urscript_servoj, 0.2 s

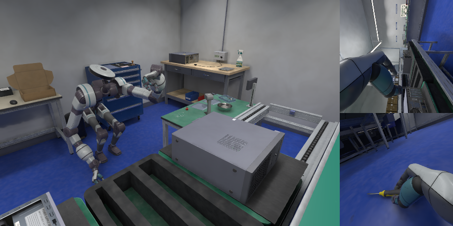R joints 15 17 -15 79 80 31 14, 444 -299 18, 71 33 -62, 43 -91 1, 7, tips 21 38 153, 23 78 155, 9 54 80. L joints 130 14 -33 75 -107 61 116, 1014 -57 1108, 83 -30 -48, 15 93 -32, 24, tips 21 -27 153, 22 -89 155, 9 -54 93. Torso joints 95. Base. Camera 1974 -881 1496, -63 65 -41, 72 69 -1
servoj([0.2609, 0.2929, -0.2545, 1.3779, 1.3987, 0.5356, 0.2446]) # right
rq_move(239) # right
set_thumb([0.021, 0.038, 0.153]) # right
set_index([0.023, 0.078, 0.155]) # right
set_middle([0.009, 0.054, 0.080]) # right
servoj([2.2645, 0.2398, -0.5786, 1.3013, -1.8714, 1.0647, 2.0206]) # left
rq_move(204) # left
set_thumb([0.021, -0.027, 0.153]) # left
set_index([0.022, -0.089, 0.155]) # left
set_middle([0.009, -0.054, 0.093]) # left
set_torso([0.095])
set_base([0.000, 0.000, 0.0000])

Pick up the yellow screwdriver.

servoj([0.2541, 0.2913, -0.2477, 1.3911, 1.4055, 0.5304, 0.2317]) # right
rq_move(255) # right
set_thumb([0.023, 0.047, 0.151]) # right
set_index([0.025, 0.068, 0.152]) # right
set_middle([0.009, 0.056, 0.078]) # right
set_thumb([0.021, -0.028, 0.153]) # left
